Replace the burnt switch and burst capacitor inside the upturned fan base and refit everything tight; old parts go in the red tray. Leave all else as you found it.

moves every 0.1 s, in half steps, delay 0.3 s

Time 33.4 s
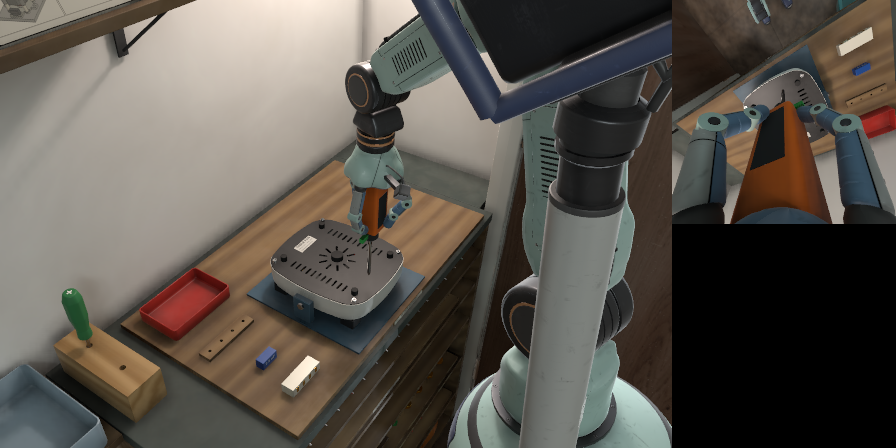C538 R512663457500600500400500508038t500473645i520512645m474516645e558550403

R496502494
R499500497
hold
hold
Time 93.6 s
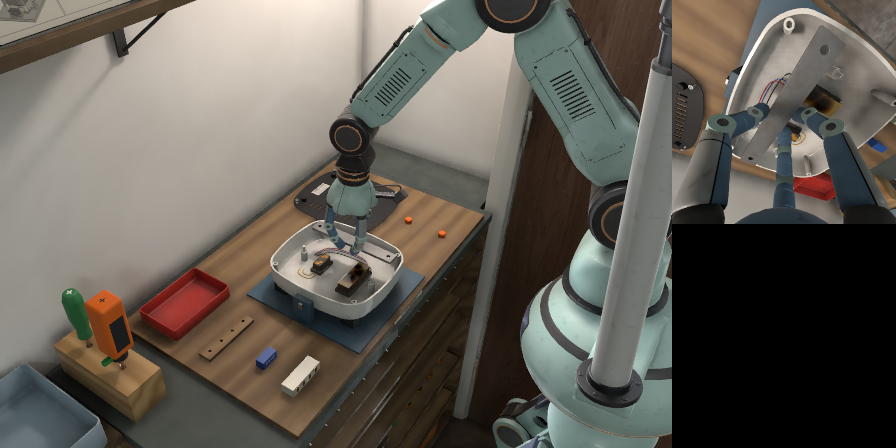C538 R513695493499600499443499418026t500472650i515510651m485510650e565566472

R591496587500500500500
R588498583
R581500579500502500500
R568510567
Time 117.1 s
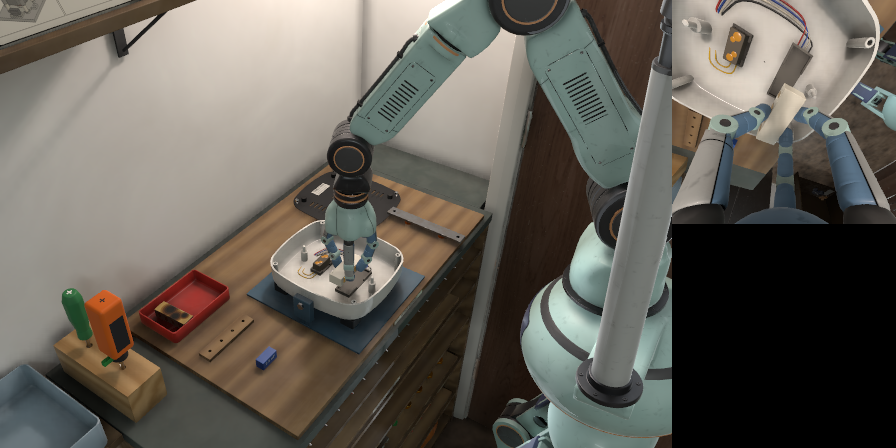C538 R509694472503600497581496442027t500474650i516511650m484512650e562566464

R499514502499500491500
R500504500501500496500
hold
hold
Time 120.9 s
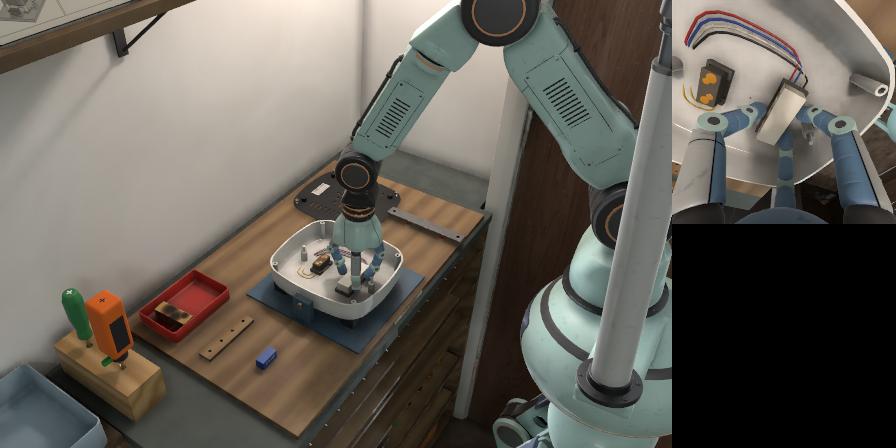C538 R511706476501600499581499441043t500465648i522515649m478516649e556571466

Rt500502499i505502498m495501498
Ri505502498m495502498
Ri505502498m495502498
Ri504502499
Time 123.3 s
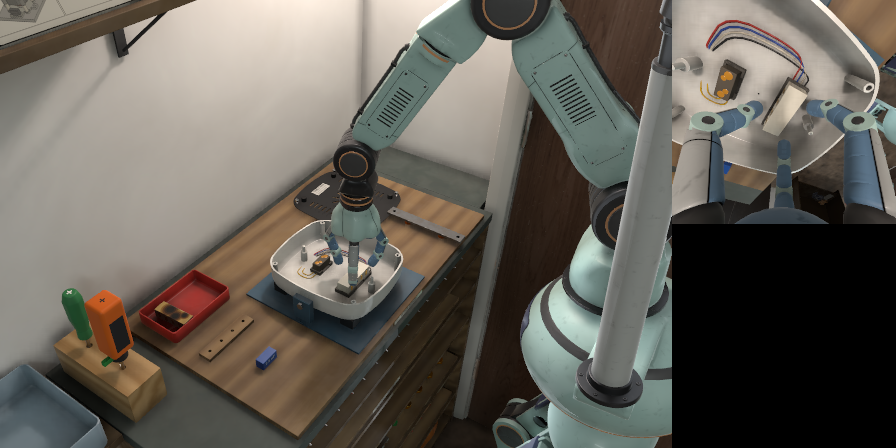C538 R510701477500600499582499443043t500474648i527516648m473516648e559568465

Ri486491497m515491497
hold
hold
Rm502499499
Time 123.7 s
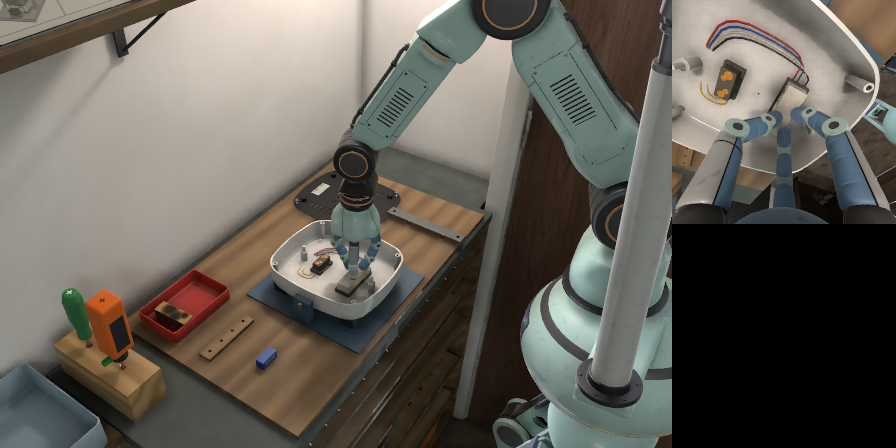C538 R510701477500600499582499443007t500491647i511506648m488507648e559568465

Ri499500499
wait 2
R500510500502500501500
R498520499
R498524499
R500522500
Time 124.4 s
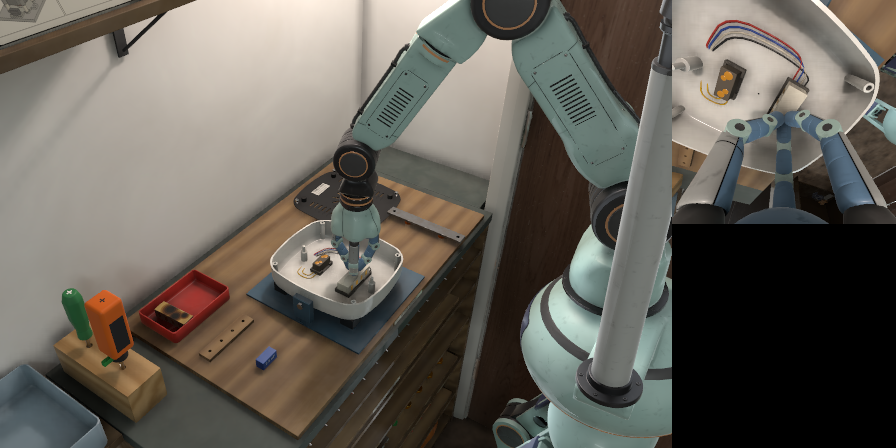C538 R510701477500600500582500443001t500492647i508504647m492504647e559569466

R500530500i498499500
R500536500i498498500m501498500
R500536500t500499501i497497501
Ri496496501m501497501
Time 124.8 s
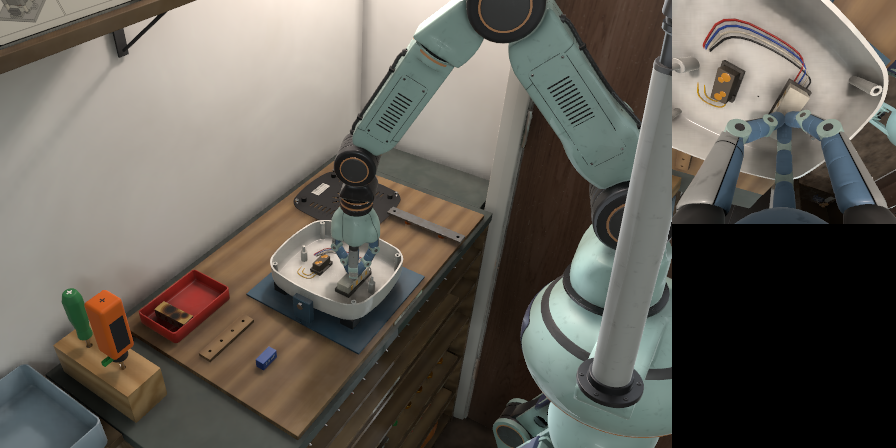C538 R510703477499600500582501443001t500492646i508505646m493505646e558570466

Rt500498501m502496501
Ri496496501m502496501
hold
hold
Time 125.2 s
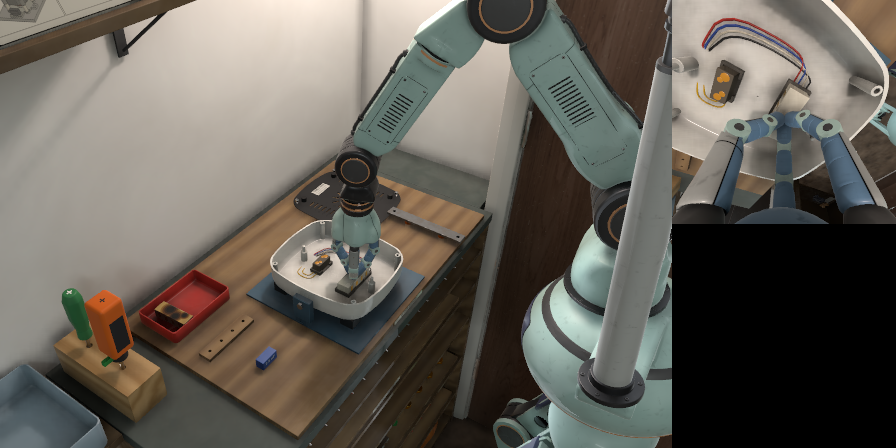C538 R510703477499600500582501443001t500492647i507504647m493504646e558570466

R495510502t500503499i500503499m500503499
R495484502t500504499i501505499m501505499
R495460502502504501500i501506498m501506498
R499444502501510503500t500501499i500501499m501501499
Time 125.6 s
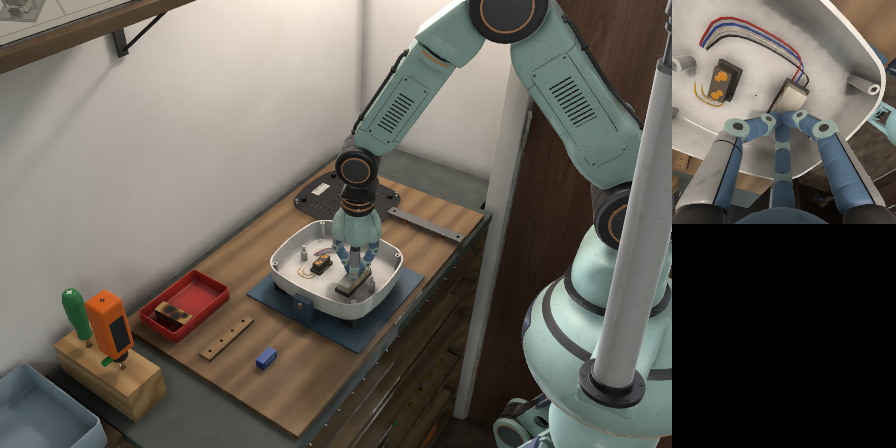C538 R510703476500600500582500443000t500490647i507502647m493502647e558569466

R499462504499524502500t500499500i499498500m500498500
R492486505500538500500
R488498508500548500500
R488500508498554499500
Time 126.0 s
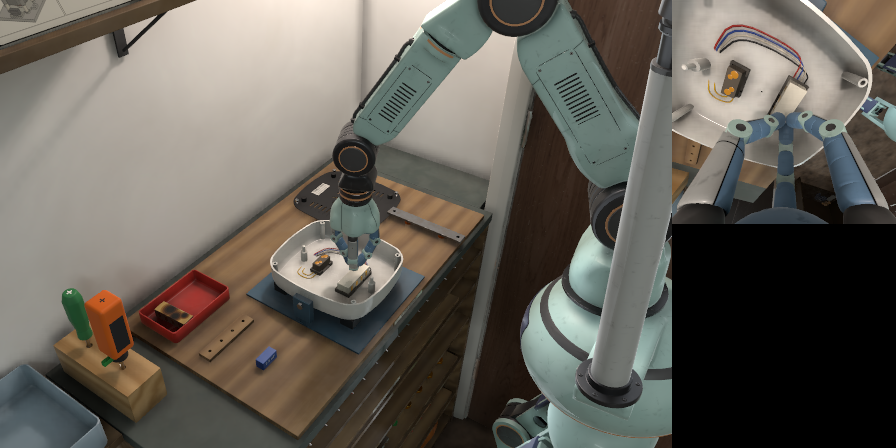C538 R509695477499600501579501438002t500493646i508507646m493507646e563565464

R489500506498556499500m501499500
R488502508500558500500
R488502508500558500500
R488502508499558502500i499499500
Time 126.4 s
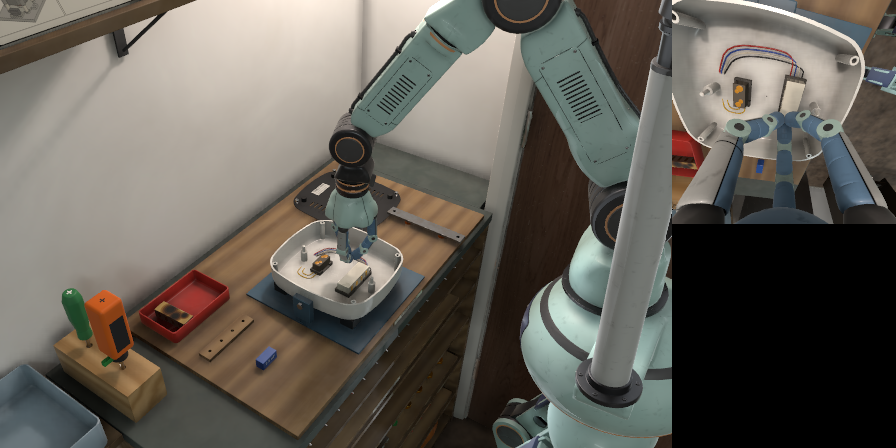C538 R507694479500600500551500414002t500492646i507505647m492505647e562566465

R488502508499556502500
R488500508500558500500
R489500506500558500500
R489502506500556500500
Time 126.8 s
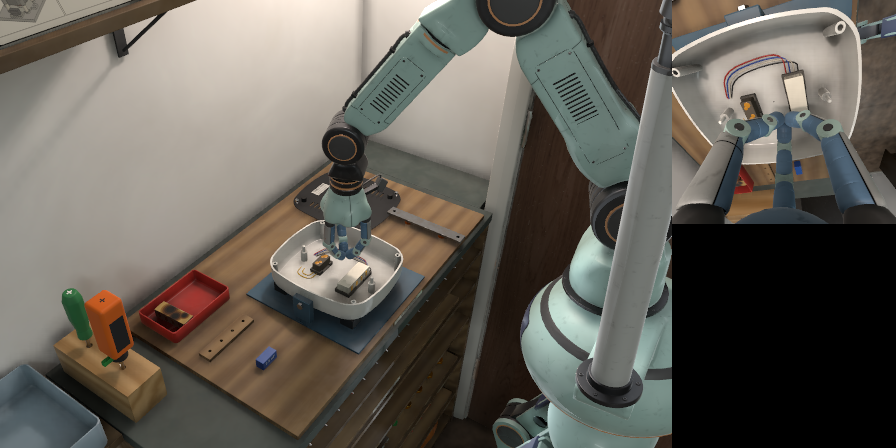C538 R504694480499600500510500401001t500492647i508505647m493505647e561567466

R488502508499556502500
R488500508499558502500
R488500508498558499500
R488502508498556499500
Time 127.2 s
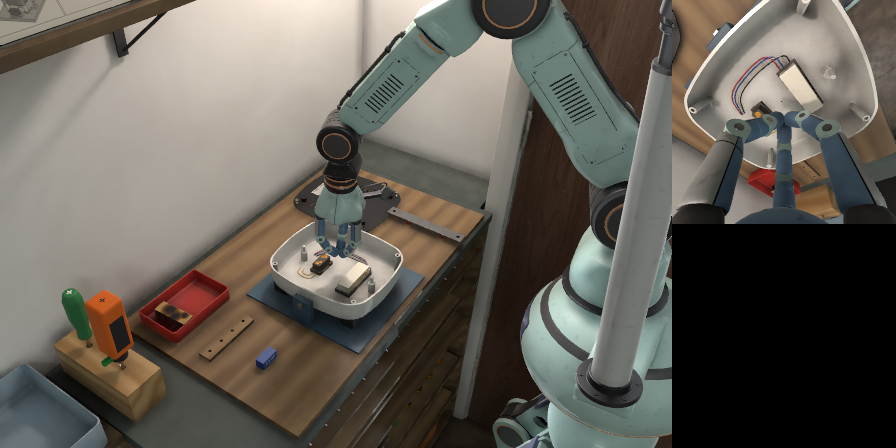C538 R502694482500600501468501405001t500492647i507505647m492505647e559569467

R488502508499556502500
R489500506500558500500
R488500508500558500500
R488502508499558502500
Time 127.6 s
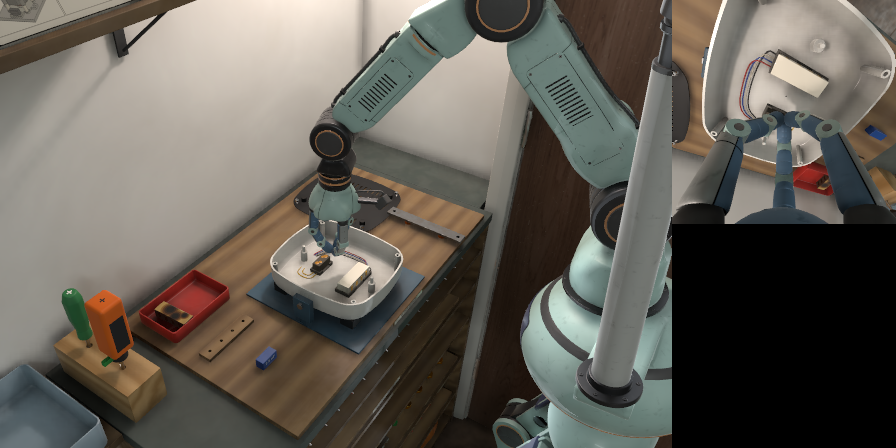C538 R499695484500600500431500427001t500492647i507505647m492505647e558570467

R488502508499556502500
R488500508500558500500
R488500508500558500500
R488500508500558500500
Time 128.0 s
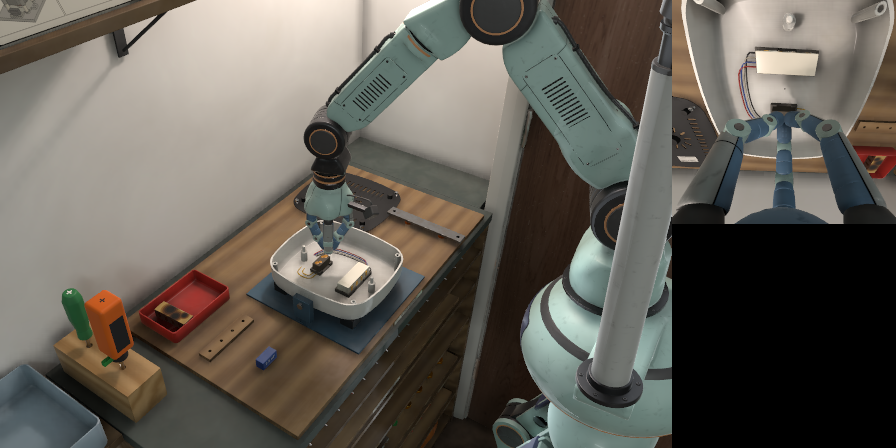C538 R497695485499600500407500463001t500492647i507505647m492505647e556571468

R488500508497556501500
R488500508499556502500
R488502508500556500500
R489500506500556500500
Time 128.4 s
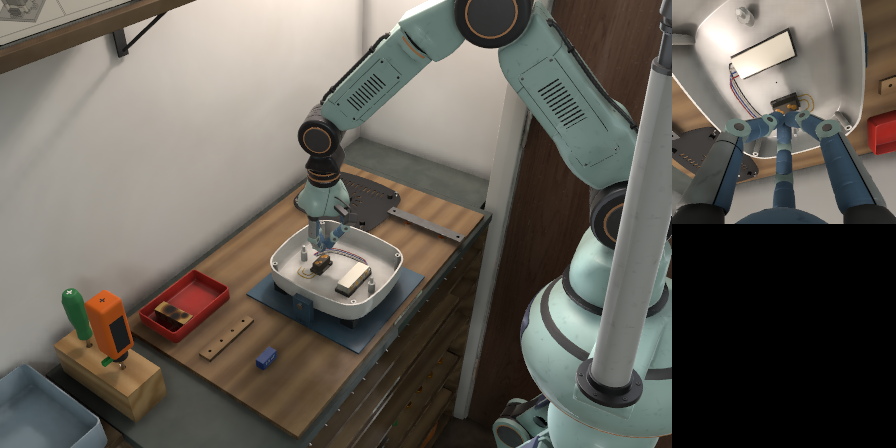C538 R494695487500600501400500505001t500492647i507505647m492505647e555573469

R492500505499548502500
R493500506499536502500
R497502503500520500500
R497500501500508500500
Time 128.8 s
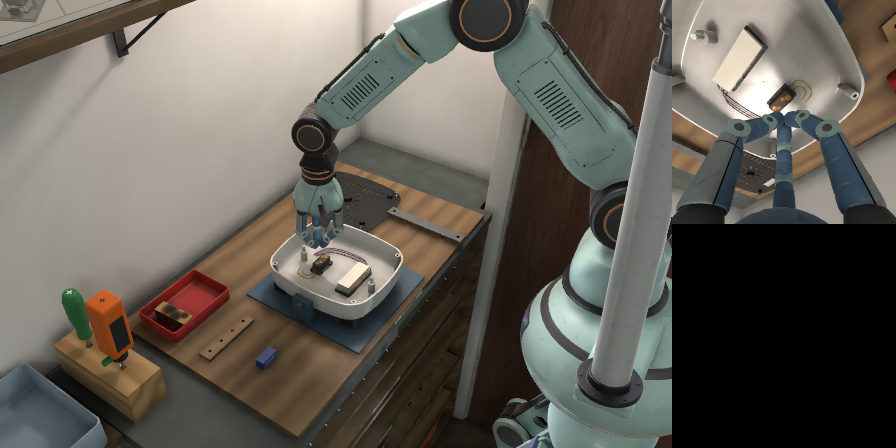C538 R492695489500600501411500545001t500492647i507505647m492505647e554574470

R498500499500502500500
R500500500
R500500500500500500500
hold
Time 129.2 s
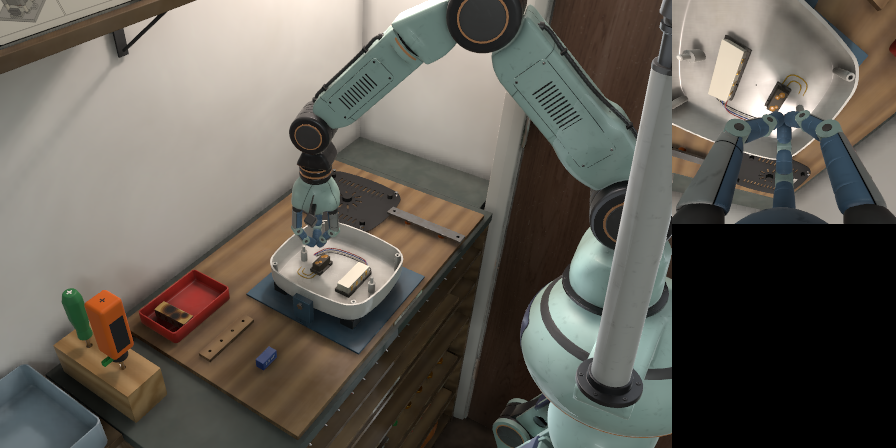C538 R491695490499600501418499557001t500492647i507505647m492505647e553575470

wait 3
Rt500481500i503501500m497501500
hold
Rt500479500m498501500
Rt500485500
hold
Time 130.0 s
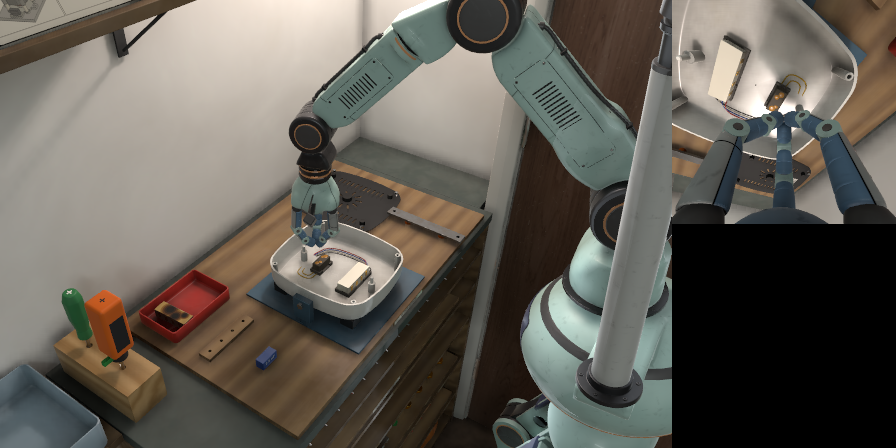C538 R491695490500600501418499557005t500487647i508505647m492505647e553575470

hold
hold
hold
hold
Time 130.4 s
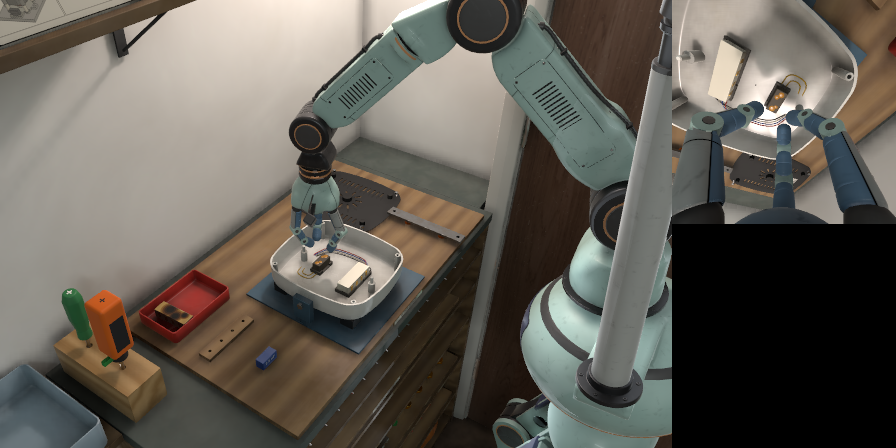C538 R491695490500600501418499557024t500463647i510506647m490506647e553575470

R502520501
R502540501
R500550500498500499500
R500546500
R503538499
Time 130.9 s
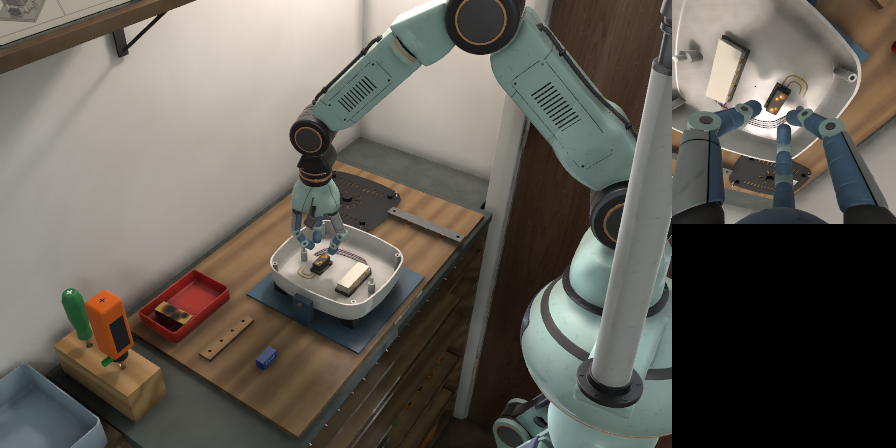C538 R491699490500600501418499557024t500463647i510506647m490506647e551577471

R503524497
R503512497
R503506499m499500500
Rm498500500
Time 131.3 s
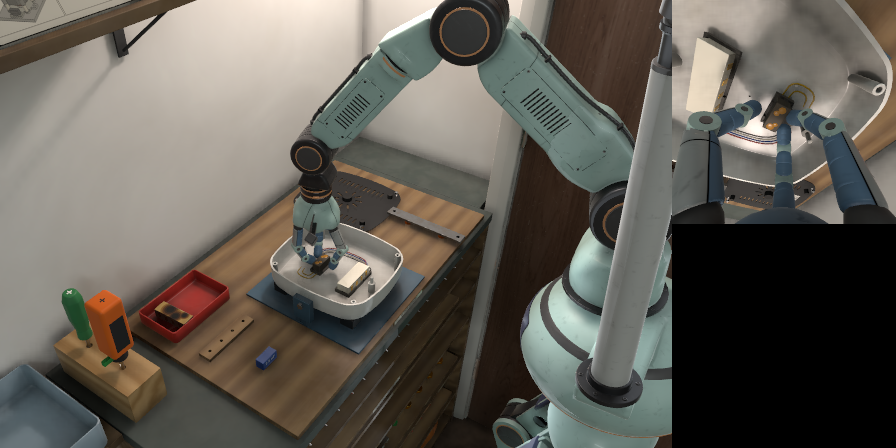C538 R491707489500600500418500557024t500463647i510506647m491506647e548581472

Ri501499500m496499501
Rt500510500i499498500m498497501
Rt500520502i499496500m499496502
Rt500521500i498495500m500495502
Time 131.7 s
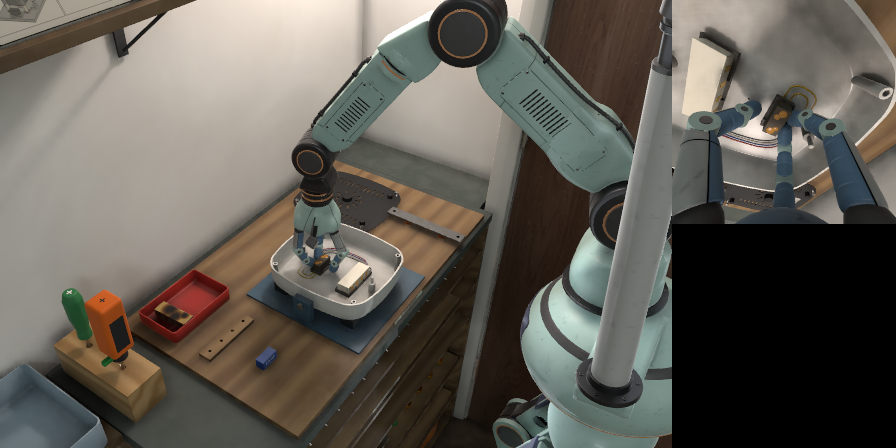C538 R492707489500600500418500557024t500463647i510506647m491507646e548581472

Rt500524496i497495499m501494501
Rt500529491m501493499
Rt500530489i497493497m500492498
Ri497490495m499489495
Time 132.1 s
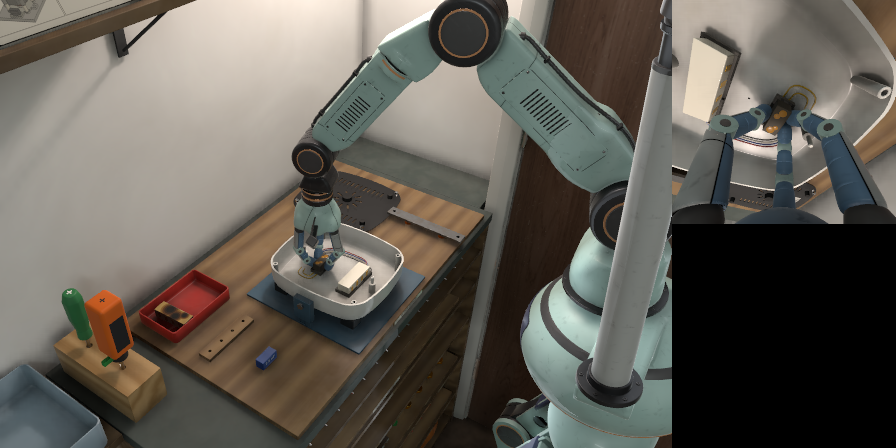C538 R492707489500600500418500557014t500477650i509506648m492507648e548581472

Ri498486493m495486495
Ri499482492m493483494
Ri499478491m495480493
hold
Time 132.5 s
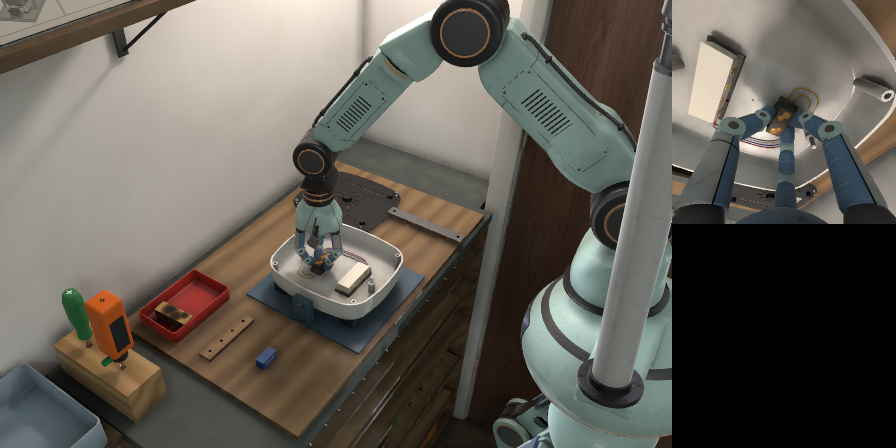C538 R492707489500600500418500557013t500481651i508510647m492510647e548581472

hold
hold
hold
R497500501i500496501m502496502
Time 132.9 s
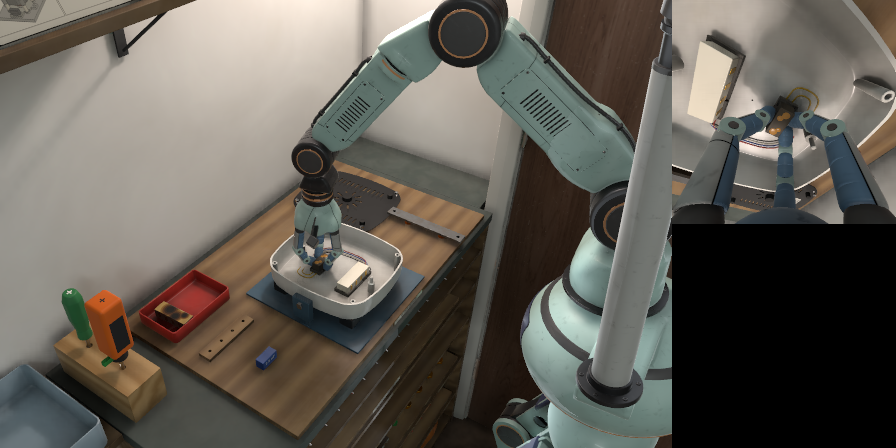C538 R492707489501600499418501557013t500480651i509508646m490508645e548581472

R497496501i500493501m504492501
R497490501i500489501m506487500
R495488502i500483499m503482499
R495486502i500478495m502478495
R497490501i498476491m503475491
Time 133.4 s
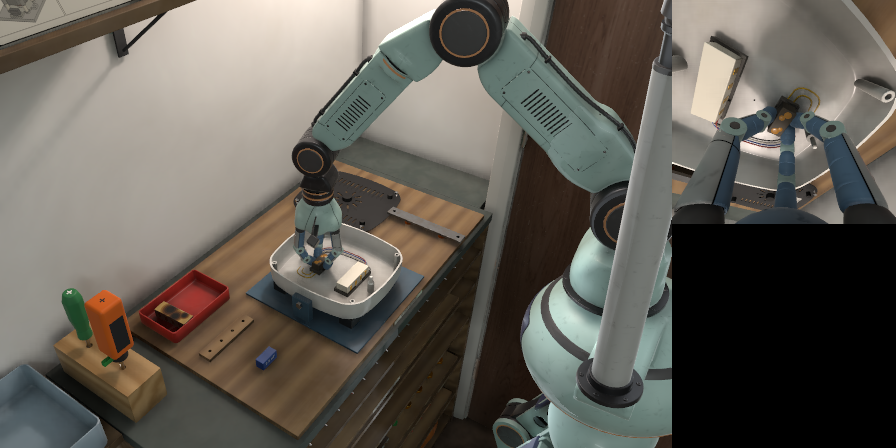C538 R492707489500600500418501557013t500482651i509510649m492510649e548580472

hold
hold
hold
R498476499
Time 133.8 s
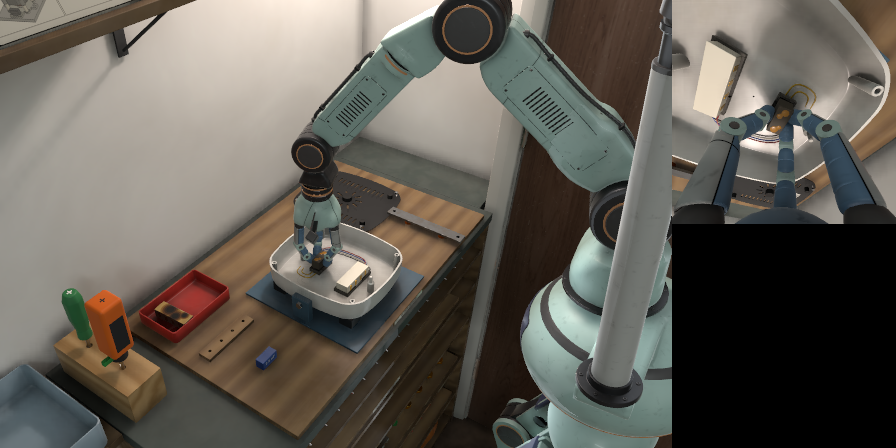C538 R492704489500600500418500557012t500479652i510506649m493507649e549579472

R496452499500504500500
R486444497500512500500
R470452495500524500500
R450472489499538502500
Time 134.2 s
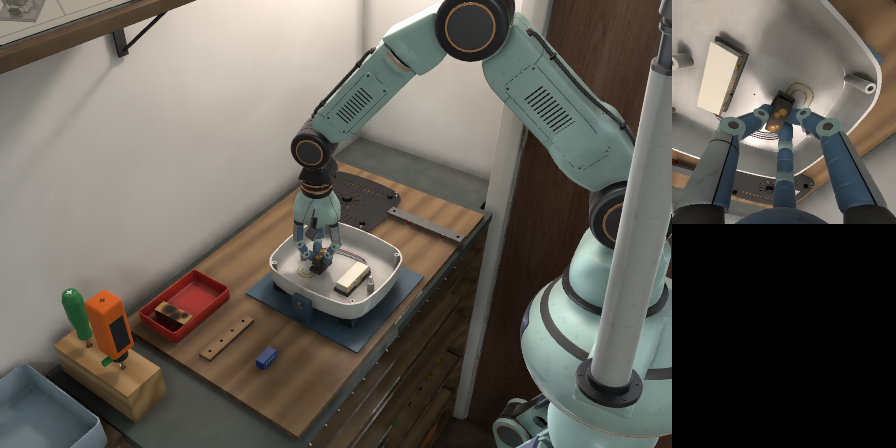C538 R491701489500600500418500557012t500478652i511504648m494506648e550578471

R435490485499552504500
R421500482499564504500
R411502481498570506500
R408502482498572506500
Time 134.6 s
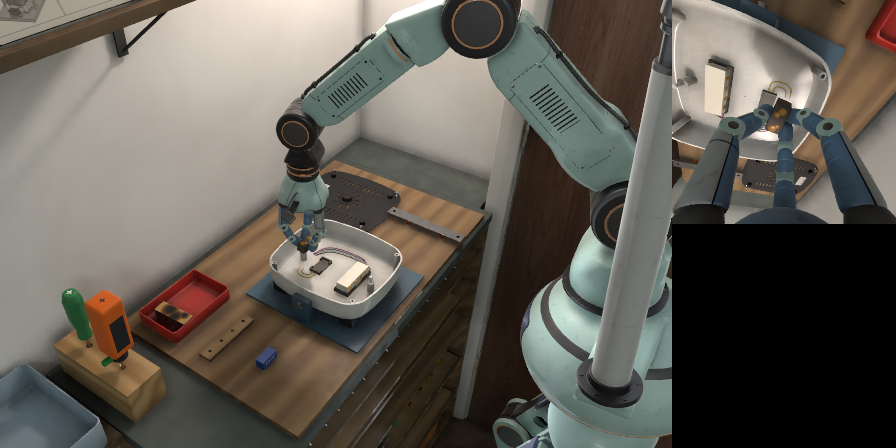C538 R483693488499600500433499574012t500478652i511504648m494506648e551576469

R409500480497572507500
R409500480497574507500
R411500481497572507500
R412502483495570507500
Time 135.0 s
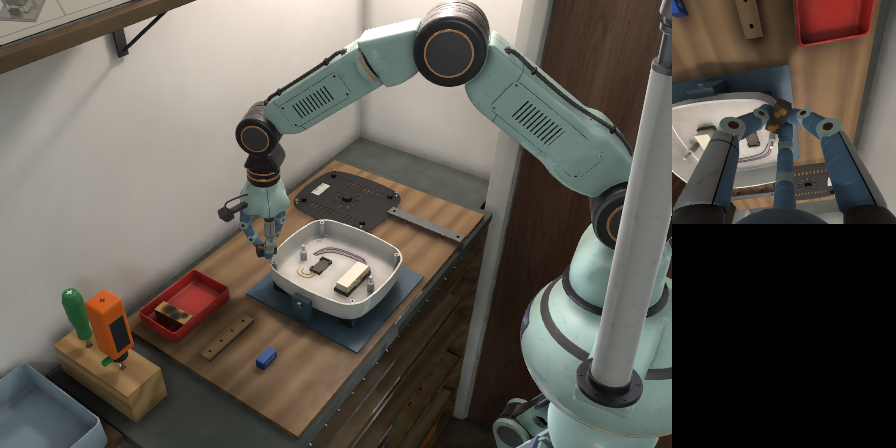C538 R464693484496600500479499598012t500478652i511504648m494506648e542586468

R415504482495566507500
R429518485495556507500
R447534488496544505500
R468542494499526504500
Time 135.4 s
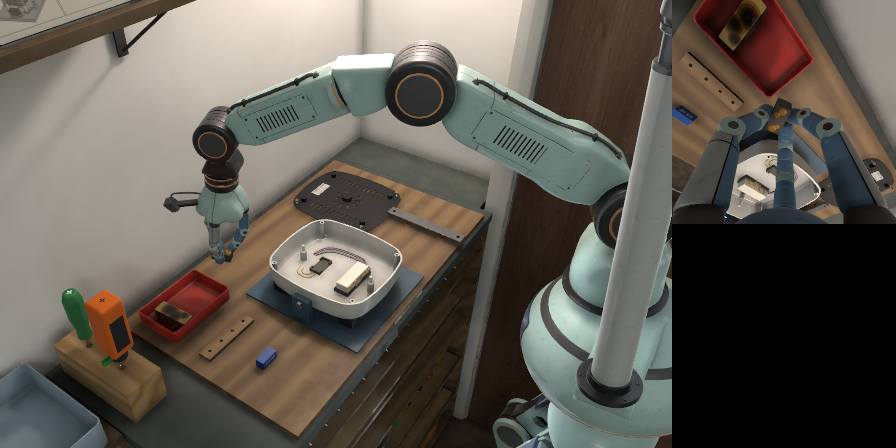C538 R443693479492600501537502593012t500478652i511504648m494506648e529606465

R484540498499512504500
R494526500
R500512500
R500504500
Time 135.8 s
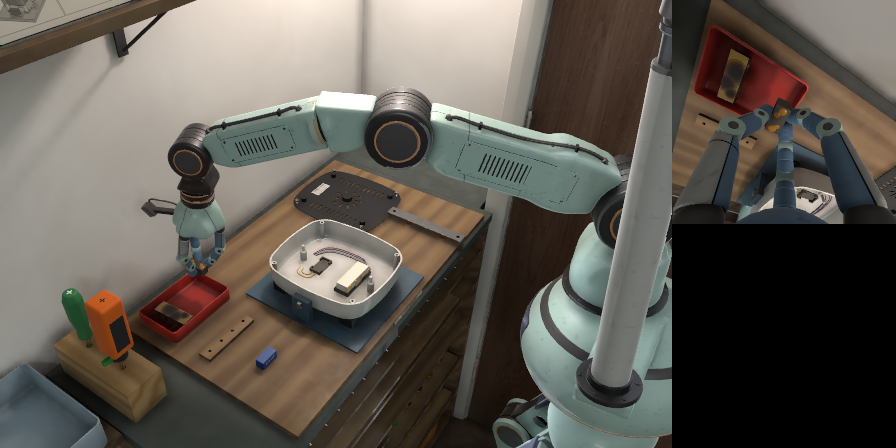C538 R435701478490600501557504582012t500478652i511504648m494506648e524620464

hold
R500500500
hold
hold
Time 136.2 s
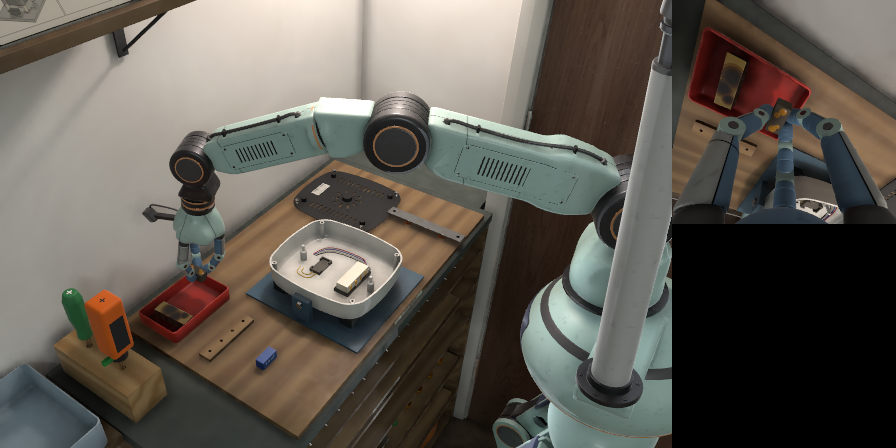C538 R434703478490599501557505582012t500478652i511504648m494506648e524621464

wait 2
R501516492501500498500
R502534484501500496500
R501548486
R500548494
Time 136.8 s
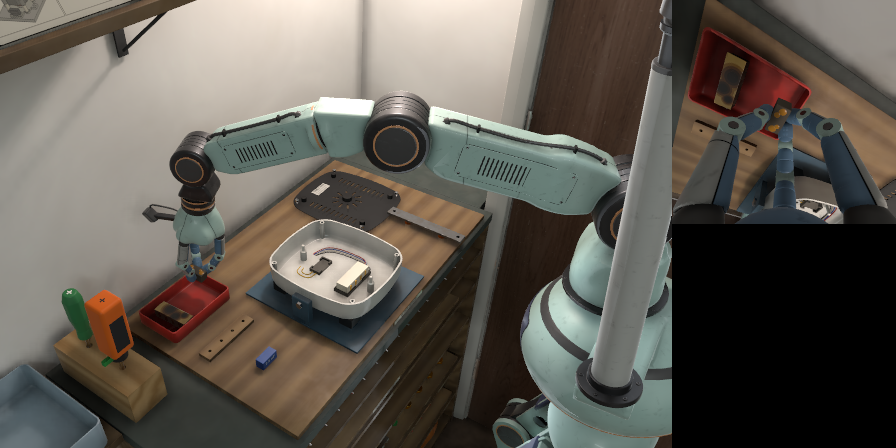C538 R434703478490599501557505582012t500478652i511504648m494506648e524621463

R501540498
R500528500
R500514500
hold
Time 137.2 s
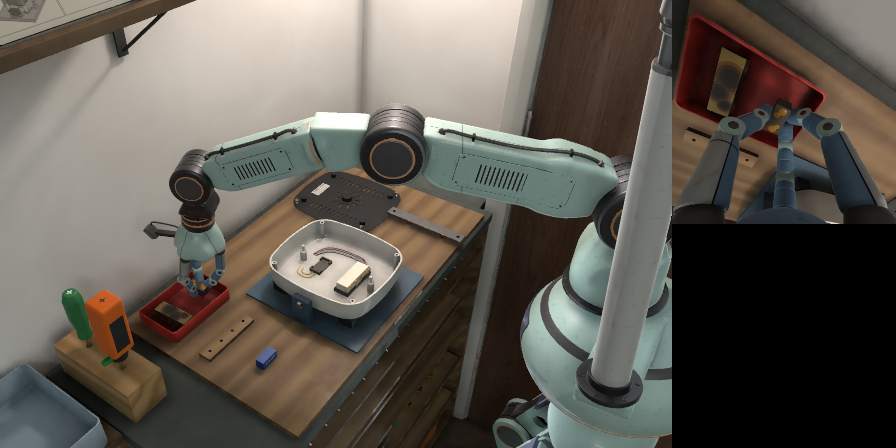C538 R435713475491600502557503582012t500478652i511504648m494506648e523627462

hold
Rt500511495i506500499m490506500
Rt500484496i512507499m489506499
Rt500487495i512506498m488506499
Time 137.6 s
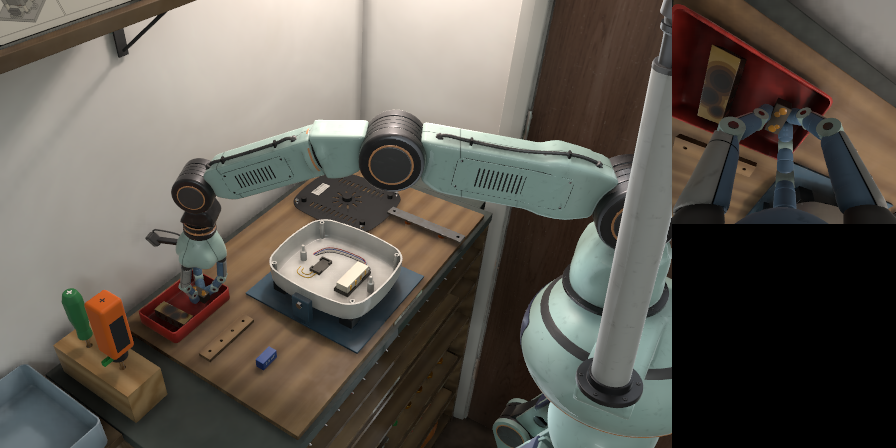C538 R435715475491600502557504582012t500478652i511504648m494506648e523628462

Rt500487494i513506499m487505499
Rt500489500i504502501m484508500
Rt500494503i498499502m486509503
Rt500498504i495497502m493506505
